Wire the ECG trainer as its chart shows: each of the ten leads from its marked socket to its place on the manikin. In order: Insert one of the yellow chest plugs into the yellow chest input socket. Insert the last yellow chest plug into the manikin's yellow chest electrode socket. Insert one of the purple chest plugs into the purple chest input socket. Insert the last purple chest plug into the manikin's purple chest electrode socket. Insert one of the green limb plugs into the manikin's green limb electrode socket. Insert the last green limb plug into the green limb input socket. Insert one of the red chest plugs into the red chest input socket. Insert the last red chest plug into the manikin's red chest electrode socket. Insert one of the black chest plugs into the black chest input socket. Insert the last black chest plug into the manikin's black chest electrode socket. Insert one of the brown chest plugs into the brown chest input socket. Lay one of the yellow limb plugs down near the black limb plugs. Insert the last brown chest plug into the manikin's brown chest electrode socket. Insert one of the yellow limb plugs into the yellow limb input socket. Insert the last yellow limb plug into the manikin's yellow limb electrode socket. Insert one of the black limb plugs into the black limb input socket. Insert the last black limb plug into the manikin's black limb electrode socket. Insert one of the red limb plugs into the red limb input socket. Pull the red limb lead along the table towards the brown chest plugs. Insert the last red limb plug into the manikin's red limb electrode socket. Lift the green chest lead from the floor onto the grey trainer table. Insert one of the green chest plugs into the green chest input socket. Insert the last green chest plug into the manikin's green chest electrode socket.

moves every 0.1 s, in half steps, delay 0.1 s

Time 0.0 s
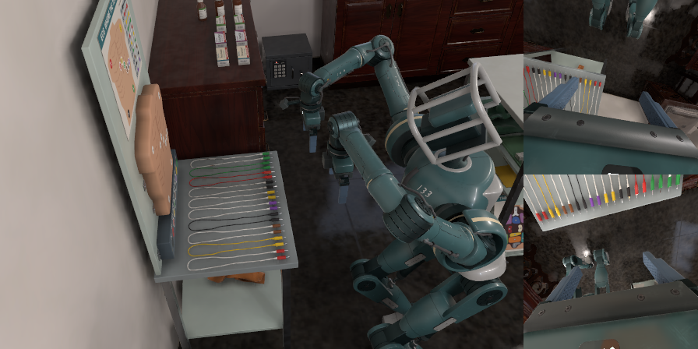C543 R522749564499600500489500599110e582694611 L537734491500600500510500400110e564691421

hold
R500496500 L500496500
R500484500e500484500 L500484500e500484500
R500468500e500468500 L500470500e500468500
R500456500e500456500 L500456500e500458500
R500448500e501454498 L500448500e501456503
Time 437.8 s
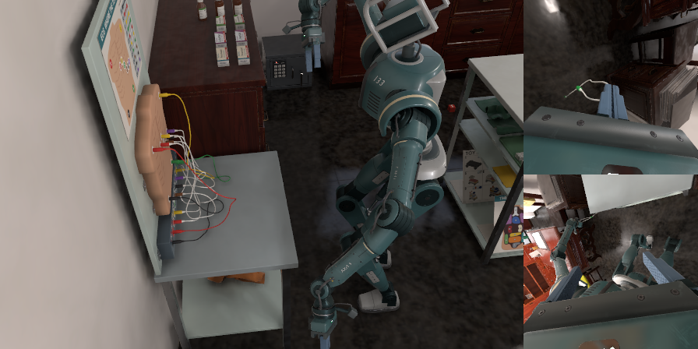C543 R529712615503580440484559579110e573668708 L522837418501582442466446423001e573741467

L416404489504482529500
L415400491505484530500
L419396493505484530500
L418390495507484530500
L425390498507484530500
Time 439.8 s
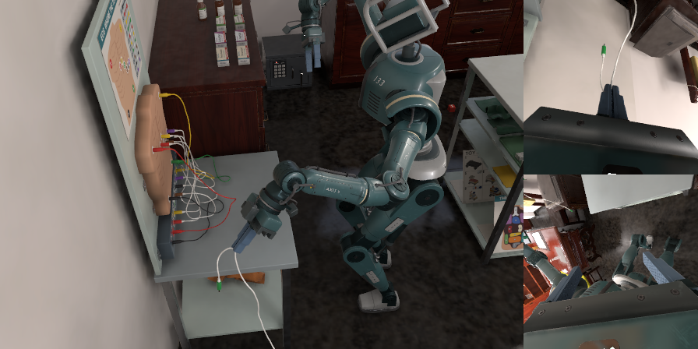C543 R529712615503580440484559579110e573668708 L467713429438571467535487407001e563712467

L489372557506512519500
L492384561504514515500
L489394575501518512500
L486400587501520507500
L481412600496524503500
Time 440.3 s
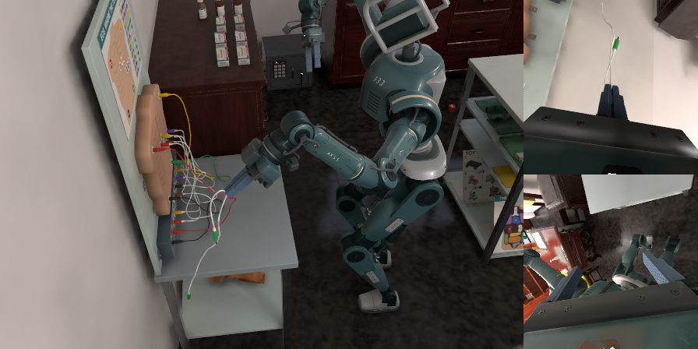C543 R529712615503580440484559579110e573668708 L464683447426563479522494403001e555703472

L480426608494526499500e468456533
L477444614491526496500
L478458612490526493500
L477474609490526493500
L481484602490524493500
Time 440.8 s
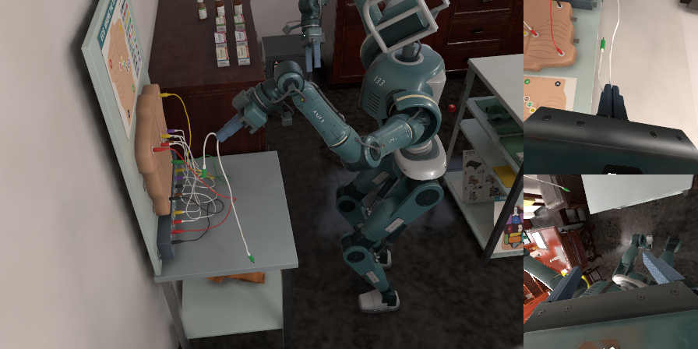C543 R529712616503580440484559579110e573667708 L459669479425566493496485401001e546693482

L483490592491522491500
L486494582493520492500
L488500574493518492500
L490504569493516492500
L492504556494512495500
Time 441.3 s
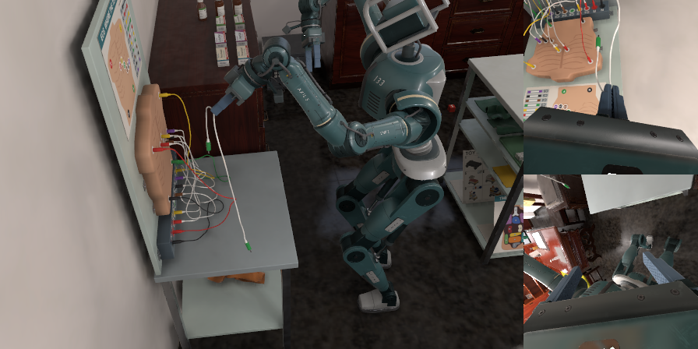C543 R529712615503580440484559579110e573668708 L456668498429571500480479404001e539689490

L495502547496510496500
L497504534497508496500e495492511
L497502528497508496500
L499502520
L499500515498504499500
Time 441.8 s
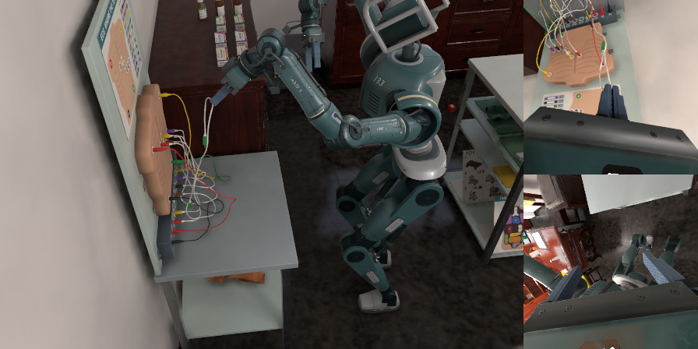C543 R529712615503580440484559579110e573668708 L455669507432573502472477407001e537688494

L498500508
L498500504
hold
hold
hold
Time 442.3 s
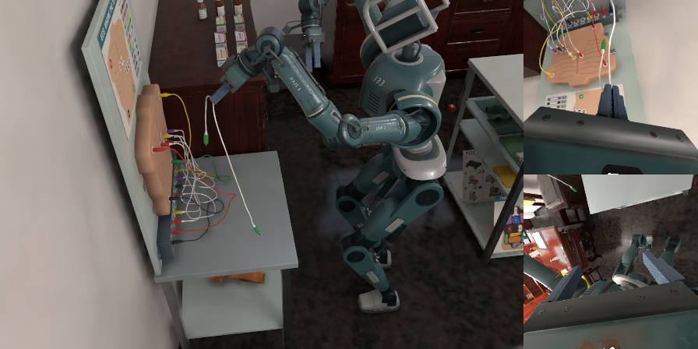C543 R529712615503580440484559579110e573668708 L455669508432573503471476407001e537688494

hold
hold
hold
hold
hold
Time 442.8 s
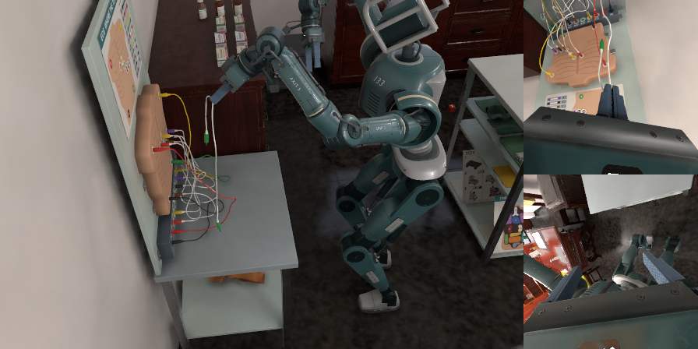C543 R529712615503580440484559579110e573668708 L455669508432573503471476407001e537688494

hold
hold
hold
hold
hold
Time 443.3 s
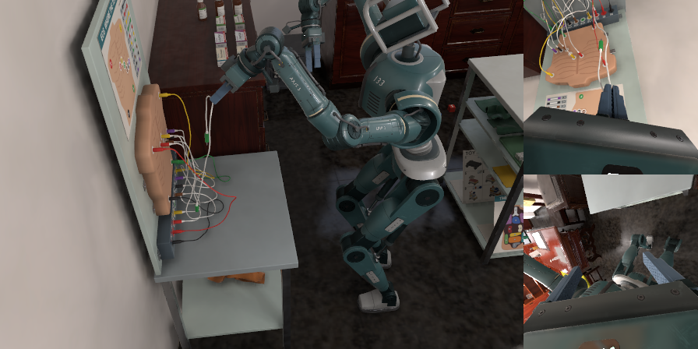C543 R529712615503580440484559579110e573668708 L455669508432573503471476407001e537688494

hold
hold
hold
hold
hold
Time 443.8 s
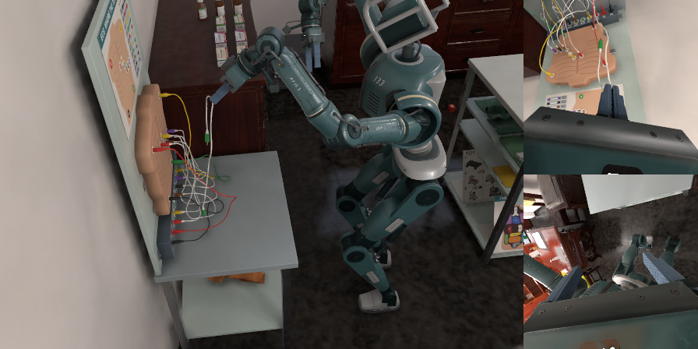C543 R529712615503580440484559579110e573668708 L455669508432573503471476407001e537688494

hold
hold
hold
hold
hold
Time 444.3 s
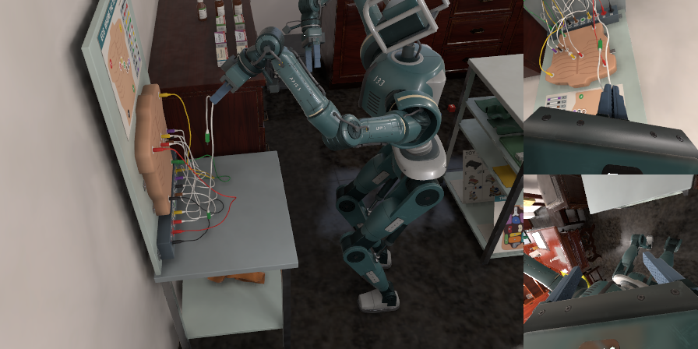C543 R529712615503580440484559579110e573668708 L455669508432573503471476407001e537688494

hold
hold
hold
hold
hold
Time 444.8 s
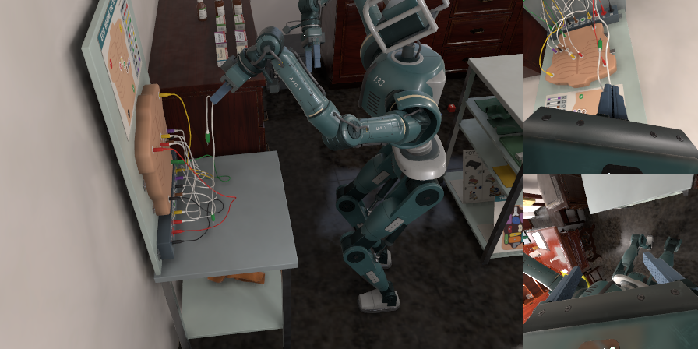C543 R529712615503580440484559579110e573668708 L455669508432573503471476407001e537688494

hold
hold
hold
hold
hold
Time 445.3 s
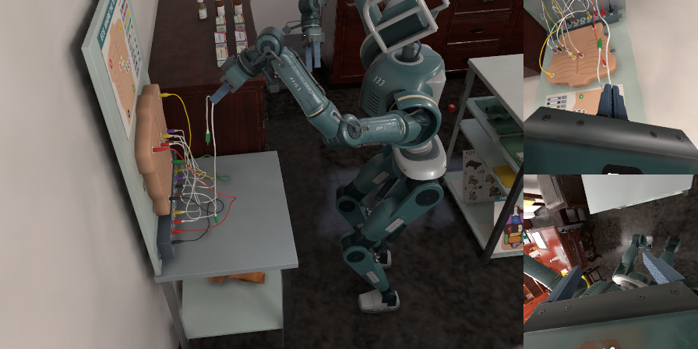C543 R529712615503580440484559579110e573668708 L455669508432573503471476407001e537688494

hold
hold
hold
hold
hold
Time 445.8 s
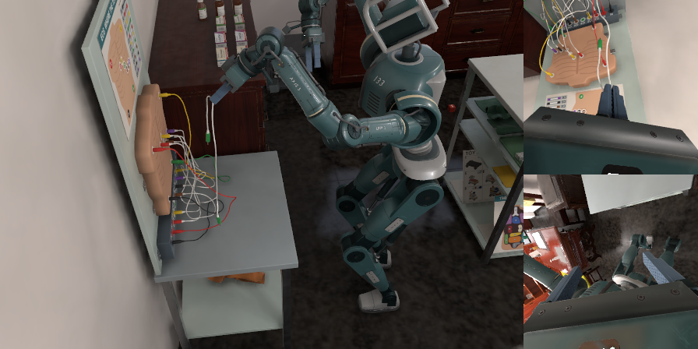C543 R529712615503580440484559579110e573668708 L455669508432573503471476407001e537688494

L500510500
L500526500
L496546498502500496500
L496562498502498492500
L502574501503498490500
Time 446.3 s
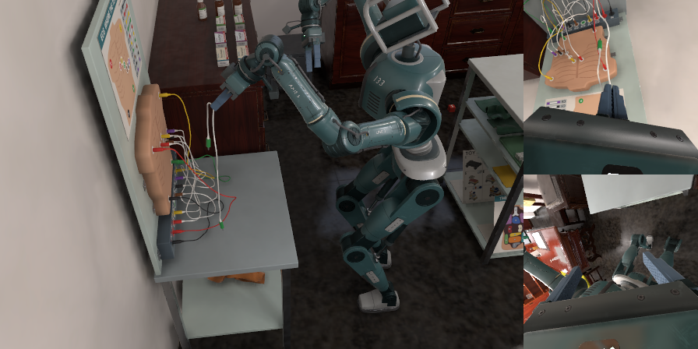C543 R529712615503580440484559579110e573668708 L454679508434575502471478407001e537693491

L512580504504498488500
L525580508504496487500
L539576515505496485500e518540469
L553574524504496487500e528538462
L564570529504498488500e532538462
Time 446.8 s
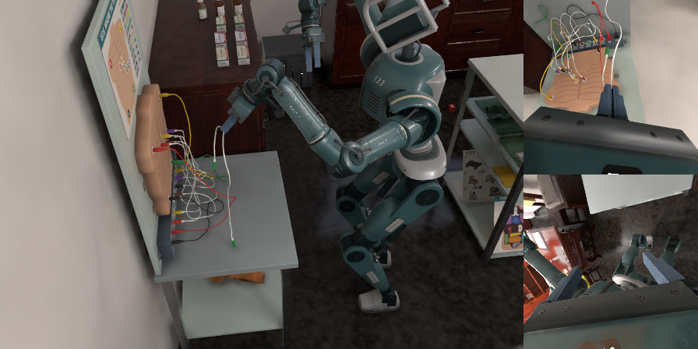C543 R529712615503580440484559579110e573667708 L464700512443582503473484405001e541705483

L562562533504498488500e529536470
L557556537504498491500e519528480
L552556544504498491500
L548560548504498488500
L540562554504498488500
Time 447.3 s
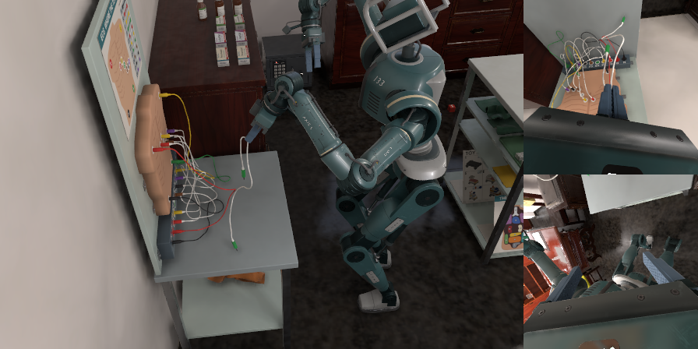C543 R529712615503580440484559579110e573668708 L477714521449586504474489404001e546713477

L534566557504496491500
L528568561504496491500
L523568563504498491500
L514566561504498491500
L509566558504496491500
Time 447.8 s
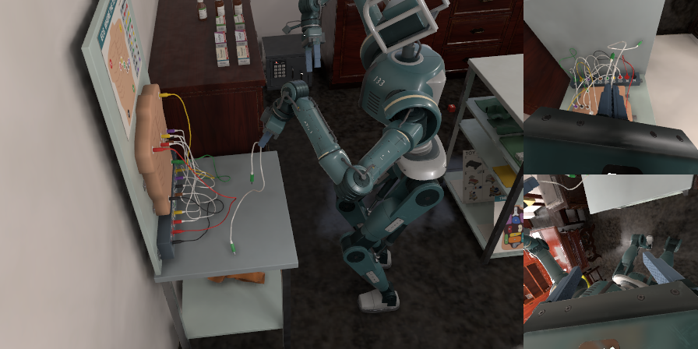C543 R529712615503580440484559579110e573668708 L484733538456590506476495403001e544720479

L504570560504496491500
L503574562504498491500
L498572557504498491500
L496570554504496491500
L494572553504496491500
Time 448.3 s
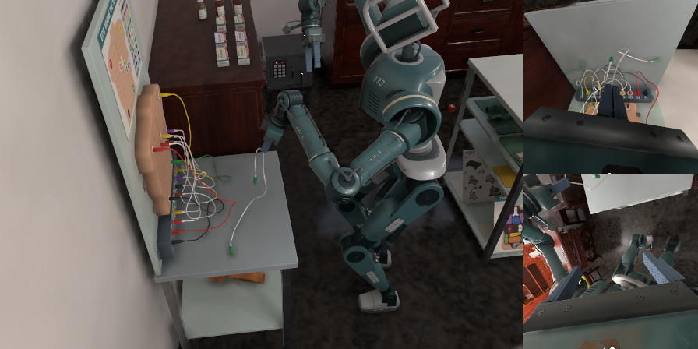C543 R529712615503580440484559579110e573668708 L484750552463593508479500402001e538729487

L492574552504496493500e483528530
L489576548504496493500
L488576546504496491500
L489578544506496492500
L489578544506496492500
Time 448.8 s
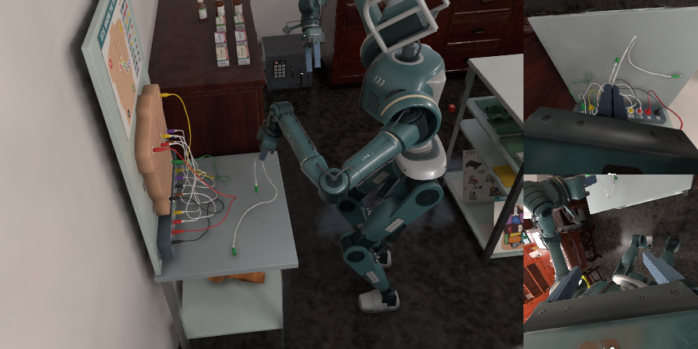C543 R529712615503580440484559579110e573667708 L482770565470595510483505402001e534738496

L489578548504498493500
L489574553504500493500
L490570555503500495500
L491568558502500496500
L491566563502500496500
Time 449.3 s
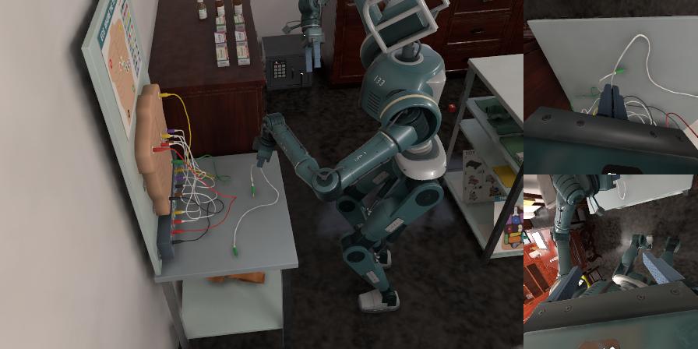C543 R529712615503580440484559579110e573667708 L479791580476596513485509402001e531747508

L491566567502500496500
L492566565502500496500e491520558
L492562561502500496500
L493558555
L495556551503502499500
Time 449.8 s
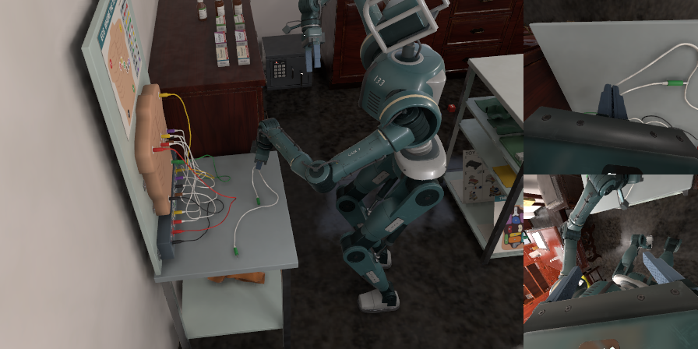C543 R529712615503580440484559579110e573667708 L477806595479597514485511402001e529753524

L496546540503502499500
L496534531
L496522521
L498514513
L499508506
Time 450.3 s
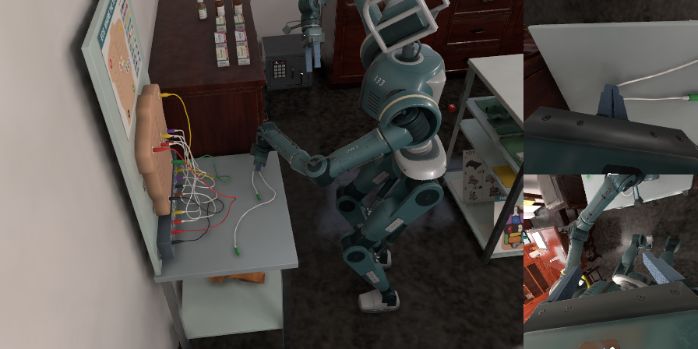C543 R529712615503580440484559579110e573667708 L476815603480597515484512402001e529755533

hold
hold
hold
hold
hold
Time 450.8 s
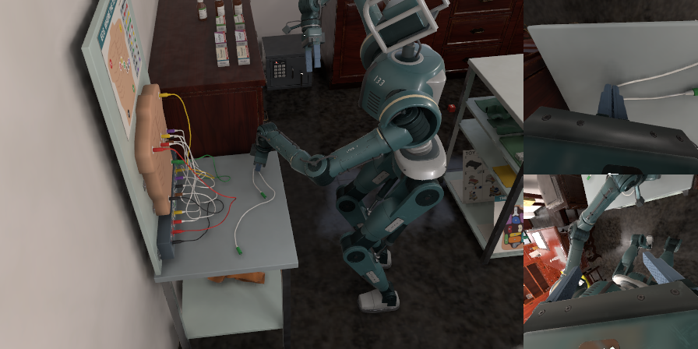C543 R529712615503580440484559579110e573667708 L476815603480597515484512402001e529756533

hold
hold
hold
hold
hold
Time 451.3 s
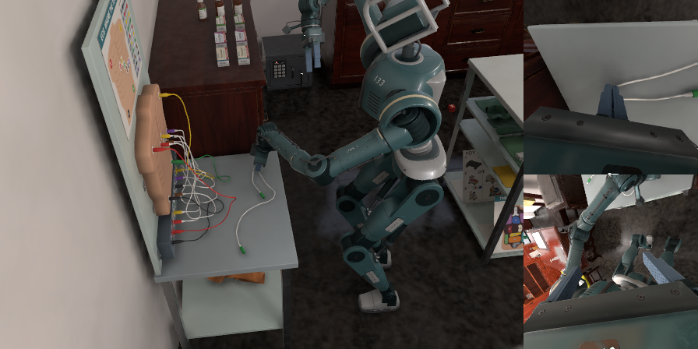C543 R529712615503580440484559579110e573667708 L476815603480597515484512402001e529756533

hold
hold
L500500500501500498500
hold
hold
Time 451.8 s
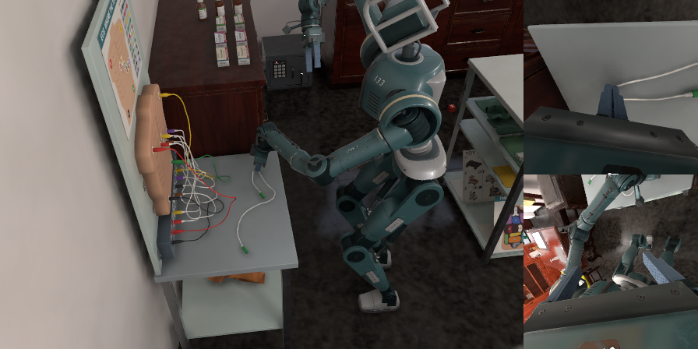C543 R529712615503580440484559579110e573667708 L476815603481597515484512402001e529756533

hold
hold
hold
hold
hold
